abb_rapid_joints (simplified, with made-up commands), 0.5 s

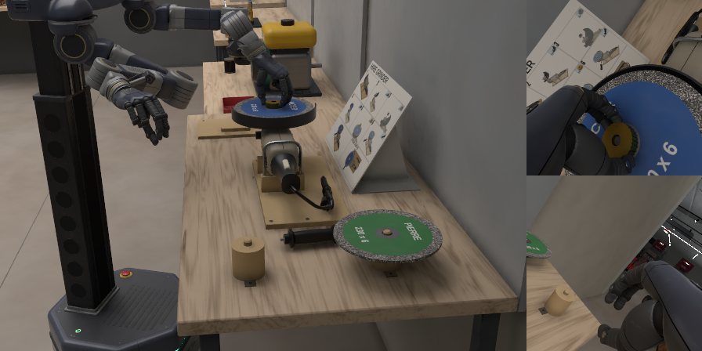R joints -22 60 89 129 -2 -76 -64, 419 -476 250, 47 -32 -82, 67 -48 57, 26, tips 15 26 124, 24 68 125, 7 68 125, -10 40 66, -21 39 59. L joints 14 86 -83 82 53 -78 61, 575 -11 204, 0 1 -100, -99 14 1, 39, tips 18 -19 124, 23 -72 126, 5 -73 125, -10 -42 56, -22 -42 51. Torso joints 621. Base. Camera 1011 -1744 738, -24 89 -39, 97 25 -2
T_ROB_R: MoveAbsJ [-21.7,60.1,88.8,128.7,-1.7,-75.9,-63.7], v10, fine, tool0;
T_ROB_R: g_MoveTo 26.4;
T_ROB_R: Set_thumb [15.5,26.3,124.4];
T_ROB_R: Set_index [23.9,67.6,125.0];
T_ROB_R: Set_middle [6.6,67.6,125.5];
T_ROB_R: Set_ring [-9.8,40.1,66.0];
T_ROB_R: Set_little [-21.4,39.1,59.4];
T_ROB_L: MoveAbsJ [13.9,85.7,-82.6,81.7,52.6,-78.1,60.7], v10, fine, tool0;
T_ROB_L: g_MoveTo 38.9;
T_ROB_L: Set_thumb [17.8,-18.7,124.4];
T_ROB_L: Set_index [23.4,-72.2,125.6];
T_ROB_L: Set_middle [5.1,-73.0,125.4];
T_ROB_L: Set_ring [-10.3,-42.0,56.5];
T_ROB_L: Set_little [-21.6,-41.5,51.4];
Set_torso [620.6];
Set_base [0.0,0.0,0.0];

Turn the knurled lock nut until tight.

T_ROB_R: MoveAbsJ [-21.8,60.1,88.8,128.7,-1.8,-75.8,-63.7], v10, fine, tool0;
T_ROB_R: g_MoveTo 26.0;
T_ROB_R: Set_thumb [15.7,26.2,123.6];
T_ROB_R: Set_middle [6.3,66.9,125.0];
T_ROB_R: Set_ring [-9.8,40.1,66.1];
T_ROB_R: Set_little [-20.7,39.2,58.9];
T_ROB_L: MoveAbsJ [19.9,83.4,-79.9,80.4,65.5,-65.4,26.3], v50, fine, tool0;
T_ROB_L: g_MoveTo 22.5;
T_ROB_L: Set_thumb [9.9,-46.0,116.3];
T_ROB_L: Set_index [22.0,-58.9,122.3];
T_ROB_L: Set_middle [5.6,-60.1,121.1];
T_ROB_L: Set_ring [-10.3,-43.0,55.5];
T_ROB_L: Set_little [-21.6,-41.5,50.5];
Set_base [0.2,0.2,0.0];
